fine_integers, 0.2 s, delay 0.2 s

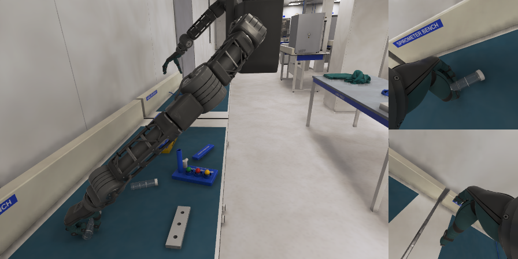R 505 -427 327, 0 0 -100, 100 0 0, 96, tips 15 -12 123, 21 106 124, 4 106 125, -13 107 122. L 518 660 22, 5 -17 -99, -96 -28 0, 25, tips 15 -26 124, 24 -65 125, 6 -66 125, -10 -40 65. Base. Camera 78 1127 555, 18 -91 -38, -98 -17 -5
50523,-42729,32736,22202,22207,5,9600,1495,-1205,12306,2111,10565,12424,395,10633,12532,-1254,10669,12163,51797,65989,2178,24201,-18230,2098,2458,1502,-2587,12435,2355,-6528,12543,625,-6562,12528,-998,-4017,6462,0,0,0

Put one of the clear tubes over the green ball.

50502,-42727,32732,22202,22207,6,9600,1492,-1200,12307,2112,10562,12425,393,10631,12533,-1256,10666,12164,51794,65925,4464,24227,-18259,2088,891,1630,-3711,12159,2255,-5826,12336,629,-5960,12325,-997,-4016,6080,1,10,2
